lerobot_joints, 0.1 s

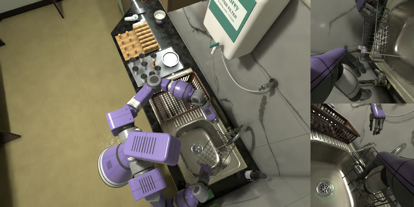R joints 22 29 21 130 68 -83 -34, 423 -241 968, 30 15 -94, 65 70 31, 0, tips 19 48 122, 25 54 127, 5 40 120, -10 44 55. L joints 107 36 -76 89 93 -47 -63, 617 22 1077, 62 -13 -78, 16 99 -3, 40, tips 15 -20 124, 24 -74 126, 6 -74 125, -10 -40 66. Torso joints 448. Base. Camera 137 -168 2293, 12 33 -94, 92 -39 -2
{"right_j1.pos": 22.2, "right_j2.pos": 29.5, "right_j3.pos": 21.4, "right_j4.pos": 129.5, "right_j5.pos": 67.9, "right_j6.pos": -83.0, "right_j7.pos": -33.6, "right_grip.pos": 0, "right_thumb_x.pos": 19.5, "right_thumb_y.pos": 47.9, "right_thumb_z.pos": 122.2, "right_index_x.pos": 24.5, "right_index_y.pos": 54.1, "right_index_z.pos": 126.8, "right_middle_x.pos": 5.0, "right_middle_y.pos": 40.0, "right_middle_z.pos": 120.0, "right_ring_x.pos": -10.2, "right_ring_y.pos": 43.7, "right_ring_z.pos": 55.2, "left_j1.pos": 107.2, "left_j2.pos": 36.3, "left_j3.pos": -76.0, "left_j4.pos": 89.3, "left_j5.pos": 93.4, "left_j6.pos": -47.2, "left_j7.pos": -63.3, "left_grip.pos": 41, "left_thumb_x.pos": 15.3, "left_thumb_y.pos": -19.5, "left_thumb_z.pos": 124.2, "left_index_x.pos": 24.1, "left_index_y.pos": -74.2, "left_index_z.pos": 125.8, "left_middle_x.pos": 5.9, "left_middle_y.pos": -74.2, "left_middle_z.pos": 125.5, "left_ring_x.pos": -10.3, "left_ring_y.pos": -40.5, "left_ring_z.pos": 65.7, "t1.pos": 447.7, "forward.pos": 0.0, "left.pos": 0.0, "turn_left.pos": 0.0}

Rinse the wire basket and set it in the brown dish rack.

{"right_j1.pos": 25.4, "right_j2.pos": 27.4, "right_j3.pos": 17.6, "right_j4.pos": 129.6, "right_j5.pos": 61.0, "right_j6.pos": -81.9, "right_j7.pos": -29.3, "right_grip.pos": 0, "right_thumb_x.pos": 19.1, "right_thumb_y.pos": 73.7, "right_thumb_z.pos": 107.7, "right_index_x.pos": 17.2, "right_index_y.pos": 29.3, "right_index_z.pos": 114.9, "right_middle_x.pos": 5.0, "right_middle_y.pos": 36.8, "right_middle_z.pos": 117.6, "right_ring_x.pos": -10.0, "right_ring_y.pos": 42.6, "right_ring_z.pos": 55.8, "left_j1.pos": 107.3, "left_j2.pos": 36.3, "left_j3.pos": -76.0, "left_j4.pos": 89.4, "left_j5.pos": 93.4, "left_j6.pos": -47.2, "left_j7.pos": -63.2, "left_grip.pos": 41, "left_thumb_x.pos": 15.3, "left_thumb_y.pos": -19.1, "left_thumb_z.pos": 124.9, "left_index_x.pos": 24.1, "left_index_y.pos": -74.2, "left_index_z.pos": 125.8, "left_middle_x.pos": 5.8, "left_middle_y.pos": -74.2, "left_middle_z.pos": 125.4, "left_ring_x.pos": -10.4, "left_ring_y.pos": -40.8, "left_ring_z.pos": 65.7, "t1.pos": 447.2, "forward.pos": 0.0, "left.pos": 0.0, "turn_left.pos": 0.0}
